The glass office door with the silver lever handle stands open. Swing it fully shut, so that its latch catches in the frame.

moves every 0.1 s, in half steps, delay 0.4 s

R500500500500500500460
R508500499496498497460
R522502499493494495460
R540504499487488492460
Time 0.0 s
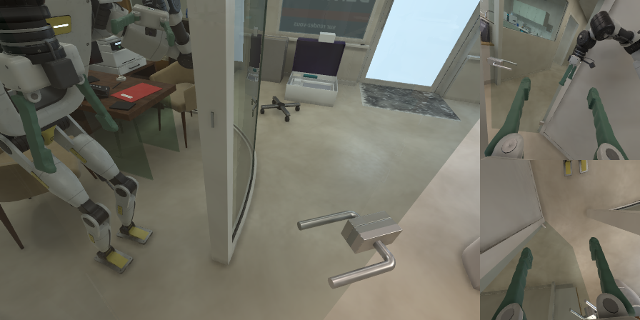C539 R427565338500600500533500594124e358475315 L436531418513512402403479485124e440575543

R557504499481484491460
R567504499475482489461
R573504500474480484500e538490547
R573504498472478484500e534492547
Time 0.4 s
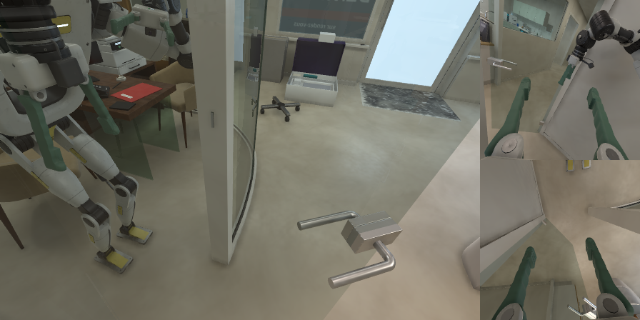C539 R430565338503600496530503595102e360475316 L436531418513512402403479485124e440575543

R575504498472478484500e536496547
R575504498474478484500e535502543
R577504498474478482500e533504541
R577506498472478482500
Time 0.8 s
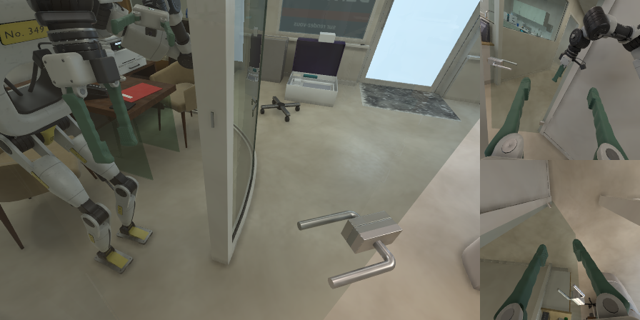C539 R445566337513597480517518597056e368474325 L436531418513512402404479485124e440575543

R577502500472478484500
R577502500472478484500e535528523
R577502498472478482500e534536515
R575504496472478482500e531538510
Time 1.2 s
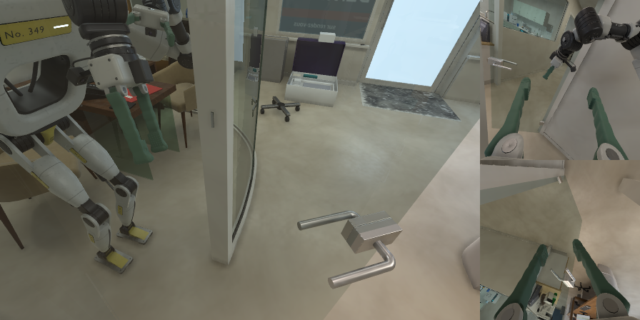C539 R461567337528589464505536593056e376474335 L436531418513512402404479485124e440575543

R575504498472478484500e528536514
R577502500474478484500e529540512
R576502502474478484500e528548504
R577502500472478482500e525552497
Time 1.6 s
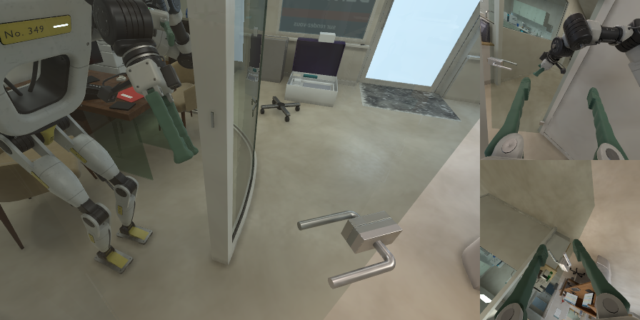C539 R478568337544576453495555584056e384479342 L436531418513512402404479485124e440575543

R577502500472476482500e523550497
R575504500472476484500e521550497
R575500500472478484500e516548498
R576502502474478482500e517554492
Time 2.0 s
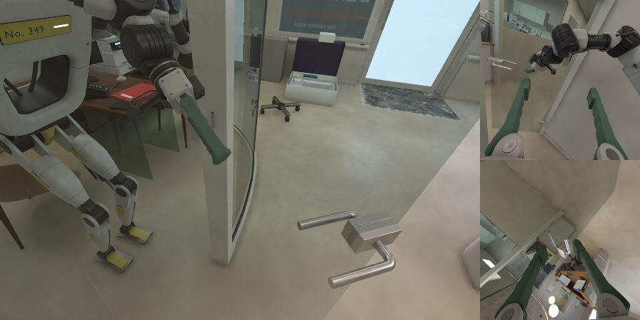C539 R494568337559561447489571570056e391488344 L436531418513512402403479485124e440575543

R576504502474476482500e514554486
R575502500472476482500e510554485
R573502500472476482500e507554491
R567502499476478485500e508546497
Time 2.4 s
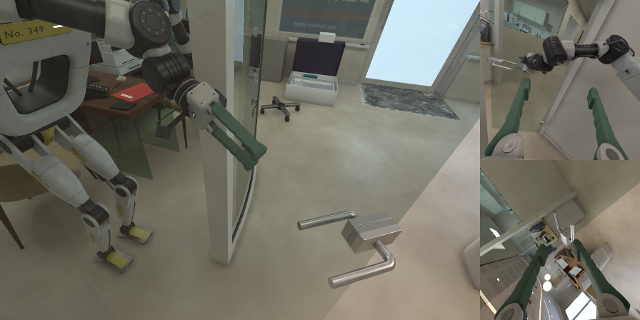C539 R511569337574543448487585551056e396499345 L436531418513512402404479485124e440575543

R556500501480482487500e508542501
R542498502483486490500e507536505
R530502502489488492500e504524503
R518498498493492495500e500510500
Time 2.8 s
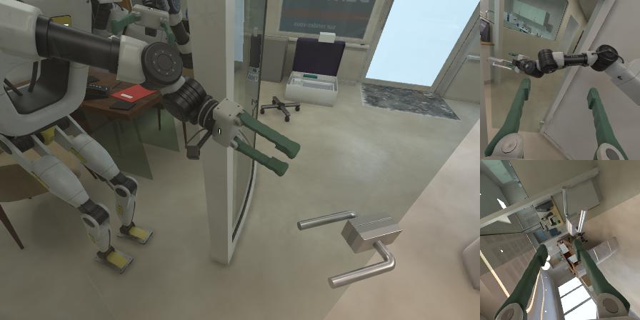C539 R527570337585524454490594532056e399511344 L436531418513512402404479485124e440575543

hold
hold
hold
R500500500
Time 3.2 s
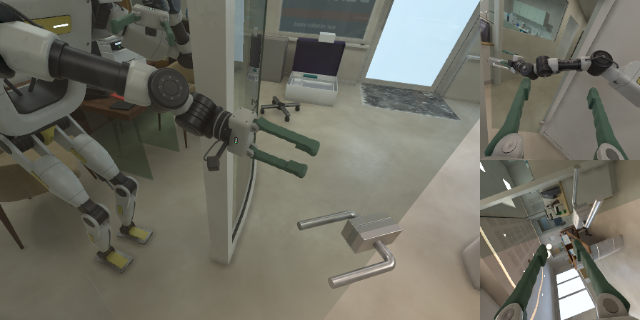C539 R536570338591514460494598521056e401519346 L436531418513512402404479485124e440574543

Re496510487
Re493522477
Re492530473
Re490532472
Re490536472
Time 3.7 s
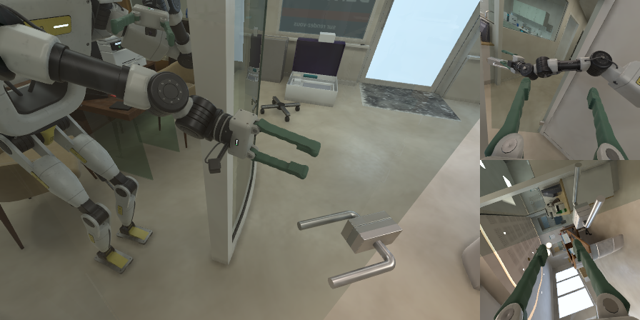C539 R536570338591514461494598520056e401520345 L436531418513512402403479485124e440575543

Re489540474
Re489540478
Re490538483
Re490542485
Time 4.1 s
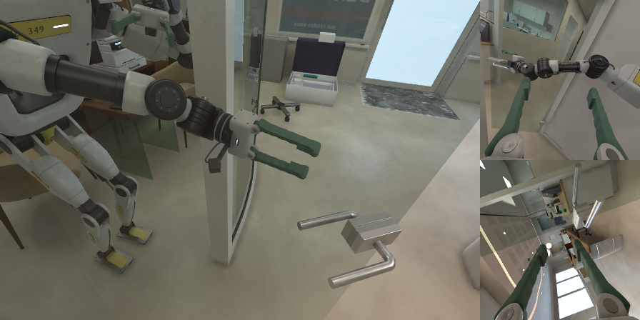C539 R536570338591514460494598520056e399525340 L436531418513512402403479485124e440575544

Re488544486
Re491542493
Re494542497
R500500500500500498500e494544499
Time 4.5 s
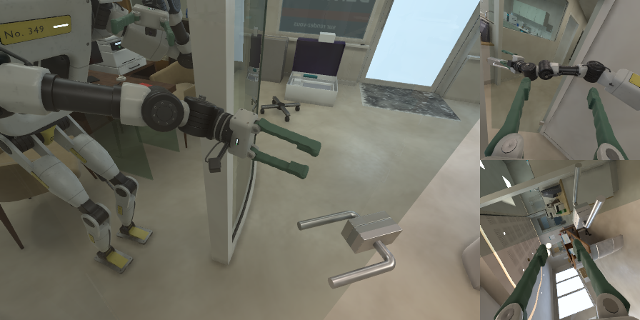C539 R536570338591514460493598520056e397534336 L436531418513512402403479485124e440575543

Re492544501
Re492544503
Re493544507
Re492544511
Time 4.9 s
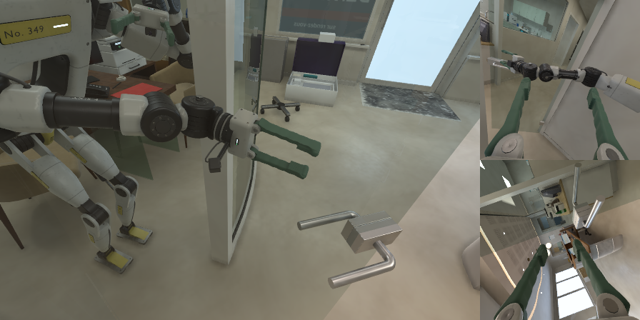C539 R536570338591514461493598520056e395543334 L436531418513512402403479485124e440575543

Re494542515
Re494542517
Re495540520
Re495540524
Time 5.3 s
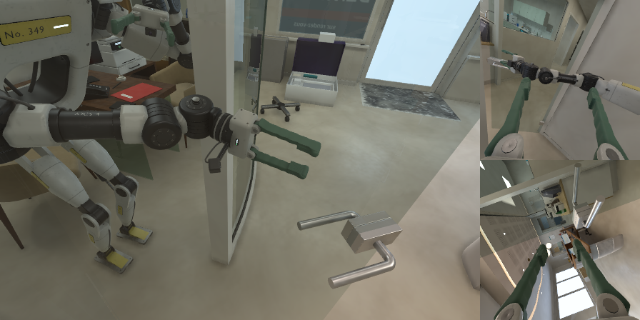C539 R536570338591514461493598520056e393553334 L436531418513512402404479485124e440575543

Re497538526
Re496536528
Re496536532
Re498534534
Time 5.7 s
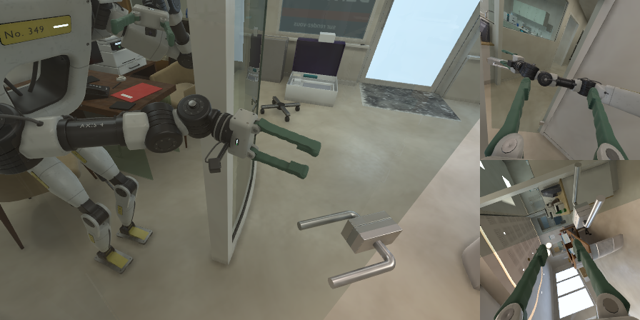C539 R536570338591514461494598520056e392562338 L436531418513512402404479485124e440575543

Re497532536
Re499528538
Re499526540
Re498524542
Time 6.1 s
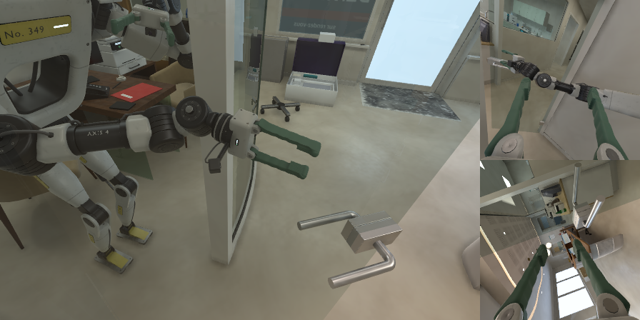C539 R536570338591514461494598520056e391570344 L436531418513512402403479485124e440575543

Re500522544
R500500500e499514534
hold
hold
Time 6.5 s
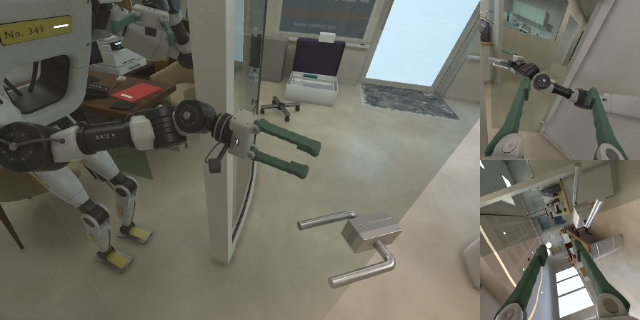C539 R536570338591514461494598520056e391576352 L436531418513512402403479485124e440575543

hold
R500500500
R500506500 L500498500
R500514500e500514498 Le510498497
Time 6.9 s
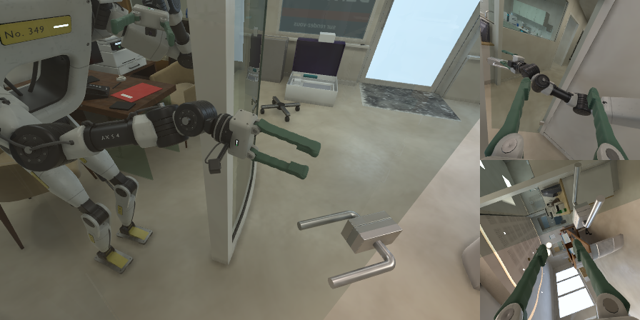C539 R536570338591514461494598520056e391579358 L436531418513512402403479485124e440575543

R500522500e501524496 L500498500e517498494
R500526500e501530494 Le521498493
R500524500e503532494 Le523494491
R500534500e503538494 Le525496491
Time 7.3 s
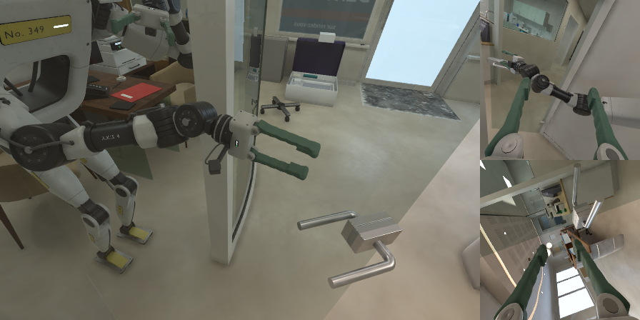C539 R536571338591514461494598520056e391579358 L436531418513512402403479485124e440574543

R500536498e503542494 Le528496490
R500538498e503544494 Le528494490
R500538500500500500500e503544494 Le526494489
R500538500e503544494 Le524496489
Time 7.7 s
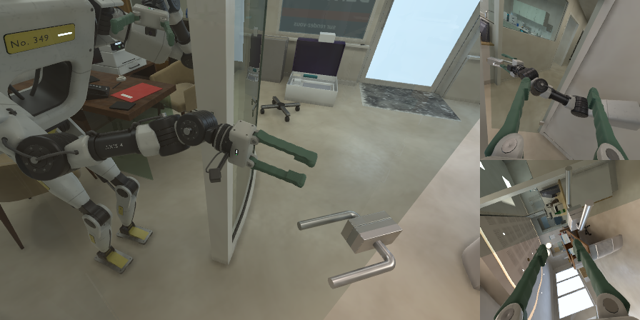C539 R536577338591514461494598520056e391585358 L436531418513512402404479485124e444574542

R500538500e503544496 Le522496489
R500540500e501544496 Le519496490
R500536502e501542496 Le517496490
R500534500e503540494 Le517498490
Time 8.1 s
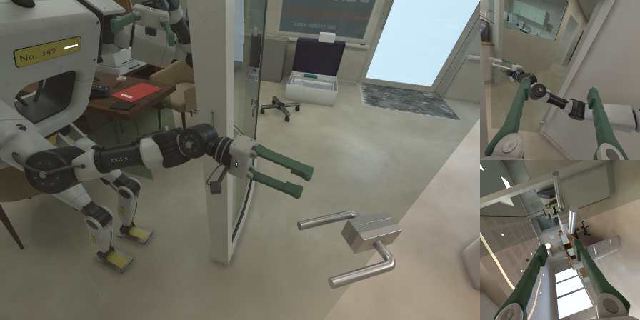C539 R536586338591514461494598520056e391595356 L436531418513512402404479485124e450573540

R500530500e503536496 L500502500e513500492
R500524500e501530496 Le511500493
R500516500e501522496 Le509500495
R500514500e500518498 L500502500
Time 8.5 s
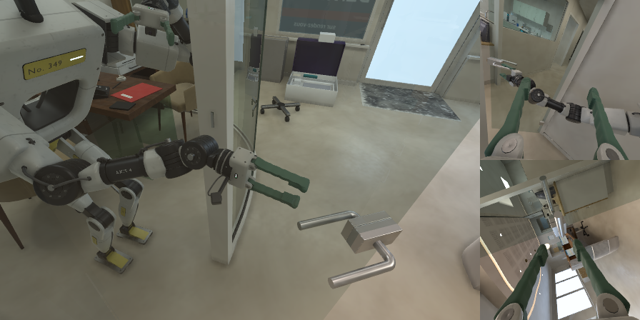C539 R536594338591514461494598520056e392604355 L436531418513512402403479485124e454572538

R500510500e500510498
R500504500
hold
hold
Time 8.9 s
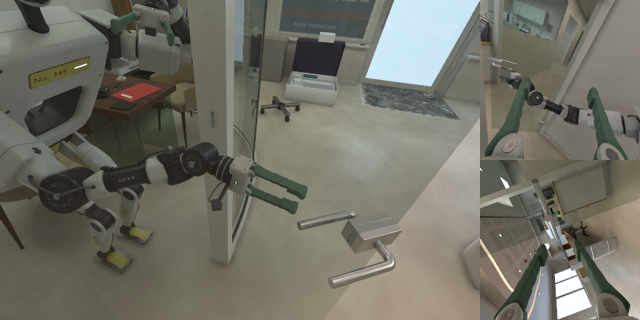C539 R536599338591514461494598520056e392611354 L436531418513512402403479485124e457572536

hold
R505496491502500500500
R513490480504500501500
R520484470508500501500
R527486461510500503500
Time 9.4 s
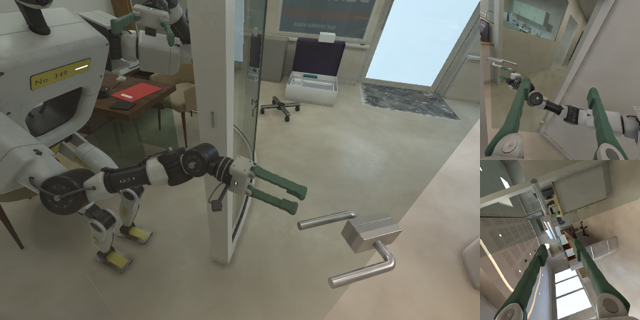C539 R536599338591514461494598520056e392612354 L436531418513512402403479485124e457572536

R534496456512500504500
R536510454516498504494
R533516462516498504500
R526516469512500504489
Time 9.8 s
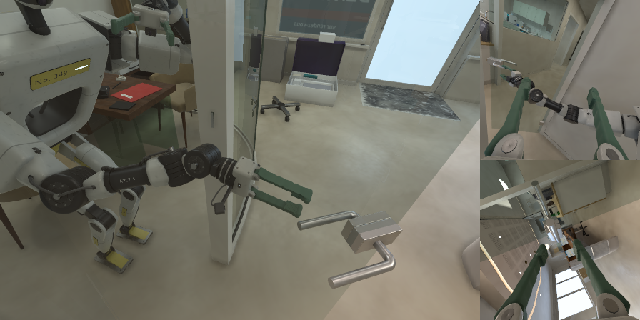C539 R539598334591515461494597523056e394609354 L436531418513512402403479485124e457572536

R519514478508500503500
R514510486506500503500
R507504493
hold
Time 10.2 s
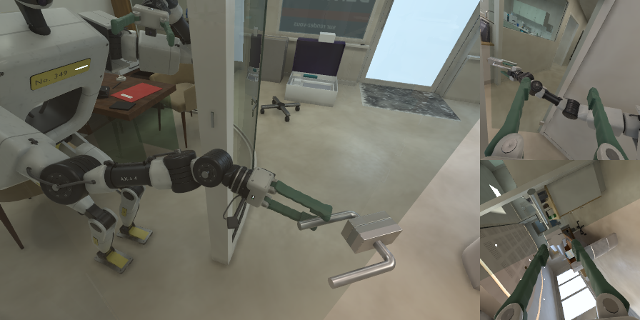C539 R546598324590521463491594533051e400599354 L436531418513512402404479485124e457572536

hold
R500502500500500500460
R500502500500500500460
R500500500500500500460
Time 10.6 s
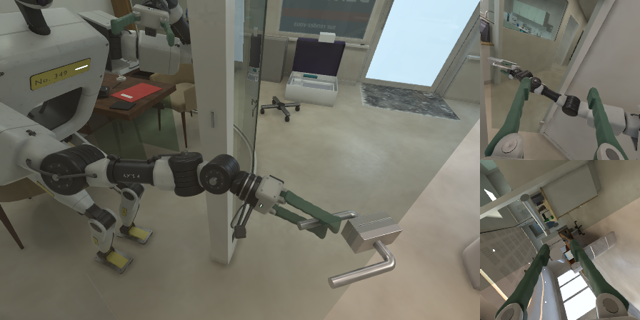C539 R550600321590524464490592537044e403593354 L436531418513512402403479485124e457572536

hold
R500500498500500500463
hold
hold
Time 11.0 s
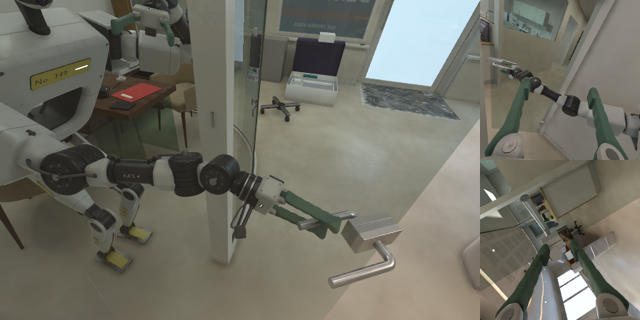C539 R549601321590524464490592537042e403593354 L436531418513512402403479485124e457572536

hold
hold
hold
R494500511500496500500
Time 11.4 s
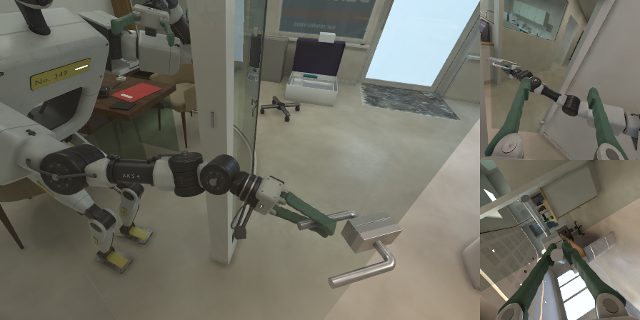C539 R550601320590525464490592537010e403592354 L436531418513512402404479485124e457572536

R491500525500494500500
R483500540500490500500
R477500551500488500500
R470500563500486500500
R464500570500484500500
R457500579500480500500
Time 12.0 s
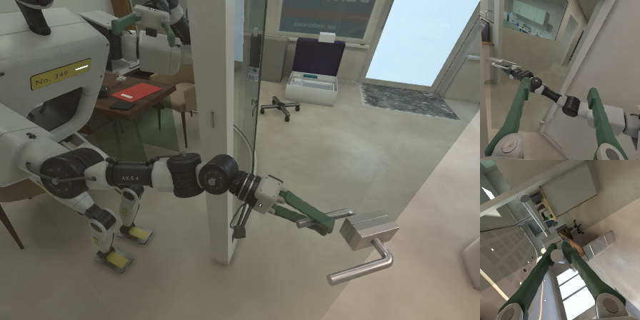C539 R549601322591525466489592537009e401595353 L437531418513512402404479485124e457572536

R450500584500478500500
R444500585500478500500
R441500583500478500500
R437500578500476500500
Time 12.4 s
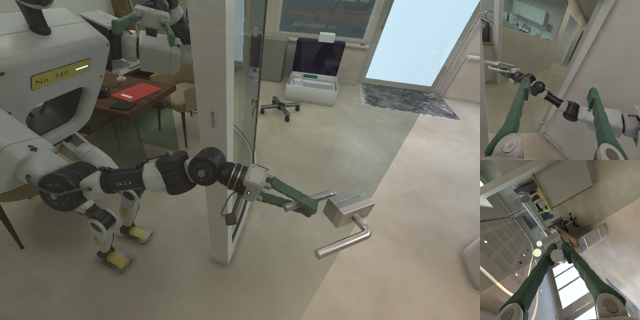C539 R543601336594525476485592536009e395607352 L437531418513512402404479485124e457572536

R436500574500476498500e460548515
R432500570500478498500
R428500569500478500500
R423500566500478500500
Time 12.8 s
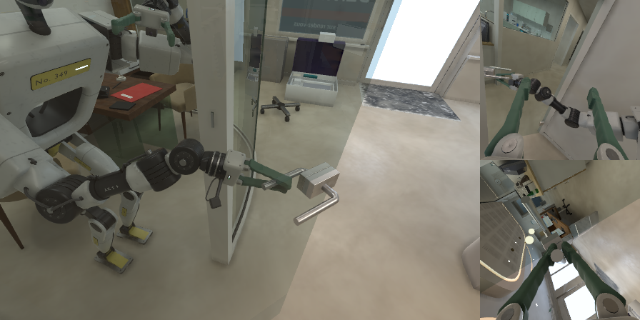C539 R531601354596525492479592532009e386619353 L437531418513512402403479485124e457573536

R421498562502478500500
R418498558502478500500
R418498554500478500500
R421498546500478500500e475520507
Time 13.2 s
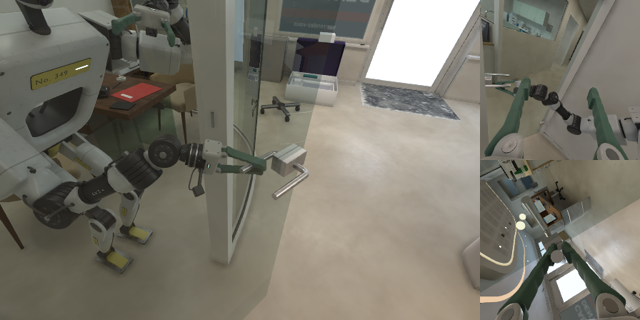C539 R516601371597525508474592528008e377629356 L437531418513512402404479485124e457572536

R426498539500480500500
R440498528500484500500
R453498520500488500500
R466498512502492500500
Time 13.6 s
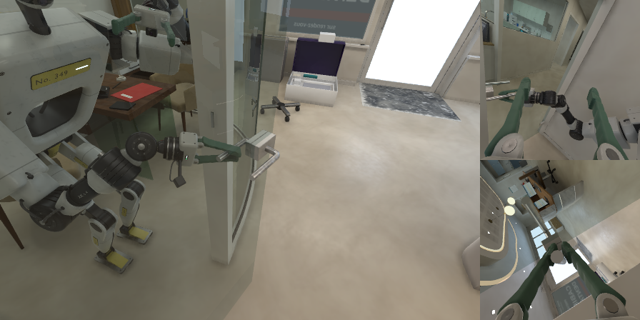C539 R499601384594525524469592524008e370636358 L437531418513512402404479485124e457572536

R479498505502494500500
R490498501
hold
hold
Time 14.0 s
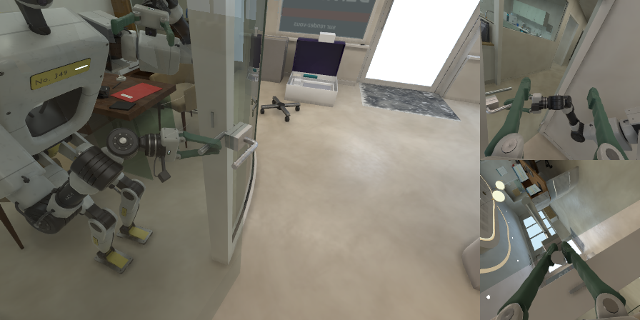C539 R485601392590525535467592519007e365639358 L436531418513512402403479485124e457572536

R496504499511498495500
R491512505519496490500
R482518512526496485500
R474522517530496484500e428544557
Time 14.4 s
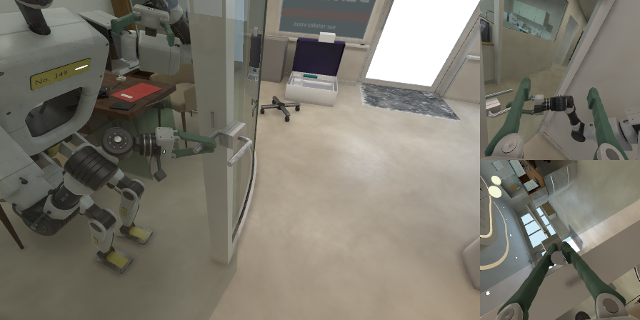C539 R482601394589525538466592519007e364639357 L436531418513512402403479485124e457572536

R467522520532494484500e428538557
R463522523530492484500e433530552
R463522523530490484500
R462522525532490486500
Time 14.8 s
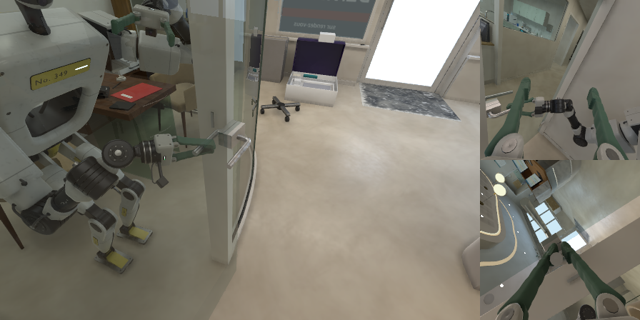C539 R481603395590514542472591530007e357644362 L437531418513512402404479485124e457572536

R465522524532492488500
R467520522530492488500
R467514518517492492500
R466510514506492499500
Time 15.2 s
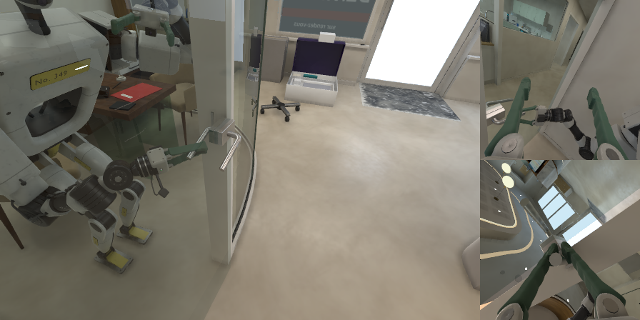C539 R474606400587492549480585549006e343651373 L436531418513512402403479485124e457572536

R468508510
R473508508500494500500
R477508507
R471506508498494500500
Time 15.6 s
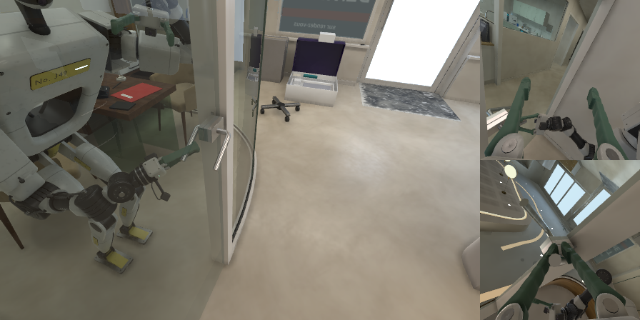C539 R466609404583475551484575564006e334653380 L436531418513512402403479485124e457572536

R469502504490494503500
R467496502479494505500e498500467
R468492498471496506500
R468488498467496508500
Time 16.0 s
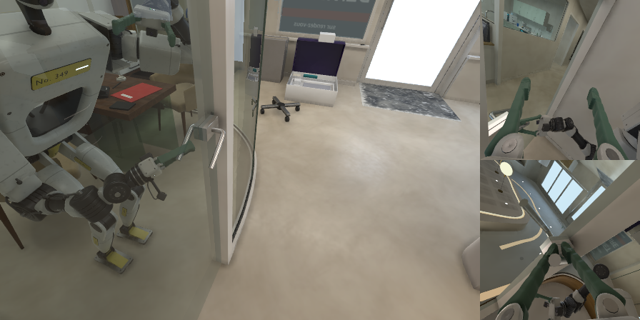C539 R463609405581475553481574564006e331654379 L437531418513512402404478485124e457572536

R468486498465496507500
R468484500463496507500
R470482500463496507500
R469480502463496507500
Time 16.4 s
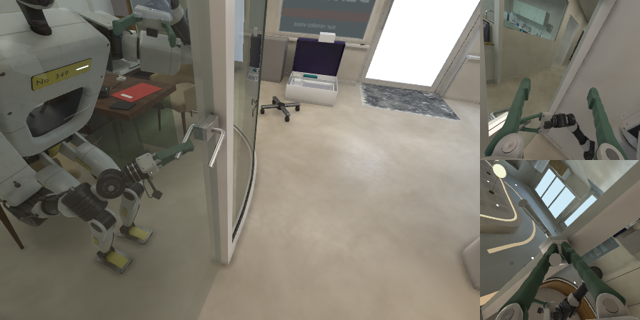C539 R463608404582487556476581554006e334653372 L437531418513512402404478485124e457572536

R471480504467496508500
R471482504471494506500e551452422
R471488506482494502500e525468445
R473496506492496499500
